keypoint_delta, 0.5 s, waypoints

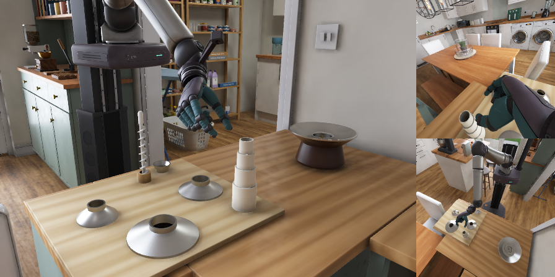R 25 195 677, 60 71 -38, -54 0 -84, 29, tips 15 17 124, 15 77 125, 6 44 75, -10 40 67, -21 39 60. Camera 393, 0 31 95, 100 0 0

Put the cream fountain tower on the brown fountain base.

R527508520497499497502499505t500500500i500500500m499500499r500500500l500500500
